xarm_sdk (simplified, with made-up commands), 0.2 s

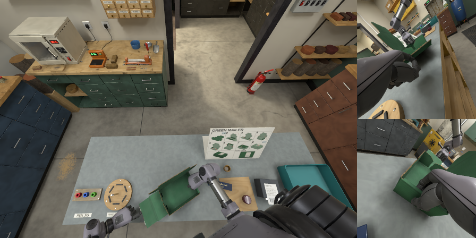R 153 -113 37, 0 9 -100, -10 99 9, 3, tips 14 38 124, 21 56 124, 5 56 124, -12 44 56, -28 40 51. L 182 293 33, 0 -35 -94, 1 94 -35, 0, tips 33 -78 95, 26 -110 122, 5 -40 64, -11 -38 59, -27 -36 55. Base. Camera 217 -29 973, 41 -21 -89, -46 -89 0
right.set_servo_cartesian([152.6, -112.9, 37.1, 174.9, 0.2, -174.4])
right.set_gripper_position(27)
right.move_thumb(14.3, 38.0, 123.9)
right.move_index(21.3, 56.4, 123.8)
right.move_middle(5.0, 55.6, 123.8)
right.move_ring(-11.8, 43.5, 55.5)
right.move_little(-27.8, 40.5, 50.9)
left.set_servo_cartesian([182.0, 292.5, 32.8, -159.4, 0.0, 179.4])
left.set_gripper_position(0)
left.move_thumb(33.0, -77.9, 94.6)
left.move_index(26.4, -109.6, 121.7)
left.move_middle(5.0, -40.1, 63.6)
left.move_ring(-11.2, -37.6, 58.7)
left.move_little(-26.9, -36.3, 54.6)
base.move(0.0, 0.0, 0.0)

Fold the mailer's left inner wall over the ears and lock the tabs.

right.set_servo_cartesian([153.1, -112.0, 34.2, 174.8, 0.0, -174.4])
right.set_gripper_position(0)
right.move_thumb(19.4, 74.2, 104.9)
right.move_index(19.4, 37.9, 115.3)
right.move_middle(5.0, 41.7, 115.9)
right.move_ring(-11.8, 43.0, 56.3)
right.move_little(-27.6, 40.6, 50.8)
left.set_servo_cartesian([181.5, 278.1, 56.0, -159.7, 0.2, 179.6])
left.move_thumb(32.2, -78.0, 94.7)
left.move_index(26.3, -110.8, 121.0)
left.move_middle(5.0, -40.2, 63.5)
left.move_ring(-11.1, -37.8, 59.1)
left.move_little(-26.6, -36.3, 54.9)
base.move(0.0, 0.1, 0.0)
